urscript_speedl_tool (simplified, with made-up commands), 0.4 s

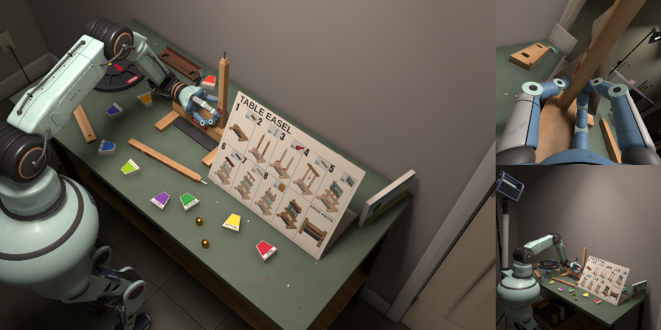R -94 1197 1038, 76 -1 -65, -64 -10 -76, 12, tips 0 -21 146, 11 8 143, 0 8 138. Base. Camera 1304, 0 81 58, 100 0 0

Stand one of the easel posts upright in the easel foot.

speedl(in_tool([0.000, 0.000, 0.000, 0.00, 0.00, 0.00]), a=5)
rq_move(218)
set_thumb([0.003, -0.056, 0.022])
set_index([0.037, 0.029, 0.019])
set_middle([-0.023, 0.024, 0.016])
set_base([0.000, 0.000, 0.000])
